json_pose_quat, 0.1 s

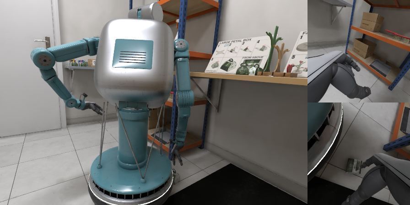R 160 -286 163, -51 -18 -84, 79 27 -54, 96, tips 15 -12 123, 15 105 124, 4 129 120. L 259 262 471, 11 -81 -57, -99 -14 0, 34, tips 15 -13 124, 15 -80 126, 7 -44 74. Base. Camera -796 -111 785, 98 1 -21, 2 -100 5
{"right": {"position": [0.160, -0.286, 0.163], "rotation": [0.164, -0.556, -0.781, 0.231], "gripper": 0.096, "thumb": [0.015, -0.012, 0.123], "index": [0.015, 0.105, 0.124], "middle": [0.004, 0.129, 0.120]}, "left": {"position": [0.259, 0.262, 0.471], "rotation": [0.304, 0.670, -0.581, 0.347], "gripper": 0.034, "thumb": [0.015, -0.013, 0.124], "index": [0.015, -0.080, 0.126], "middle": [0.007, -0.044, 0.074]}, "base": [0.000, 0.000, 0.000]}

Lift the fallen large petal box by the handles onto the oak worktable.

{"right": {"index": [0.016, 0.105, 0.124]}, "left": {"index": [0.015, -0.081, 0.126], "middle": [0.007, -0.043, 0.074]}}
